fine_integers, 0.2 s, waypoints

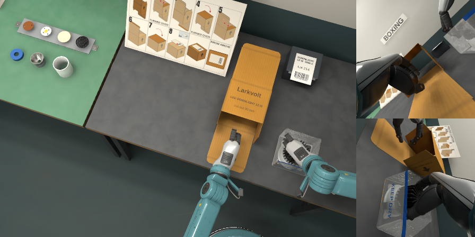R 422 -220 888, 14 -35 -93, 93 36 0, 78, tips 15 0 126, 22 93 126, 4 93 126. L 512 -24 871, 57 -34 -74, -64 38 -67, 26, tips 15 -26 124, 21 -67 125, 4 -67 125. Base. Camera 226 233 2102, 31 -6 -95, -21 -98 0
42164,-22045,88844,15859,23183,-3068,7832,1532,-33,12564,2155,9284,12617,426,9313,12557,51226,-2415,87095,-12999,22992,-8804,2609,1512,-2632,12434,2106,-6748,12516,419,-6734,12515,0,0,0

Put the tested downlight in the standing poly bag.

42160,-22045,90244,15864,23196,-3090,7979,1538,-11,12578,2150,9368,12642,427,9462,12552,51230,-2391,87066,-13011,22987,-8799,2591,1524,-2675,12454,2103,-6801,12548,420,-6667,12541,-3,5,-1
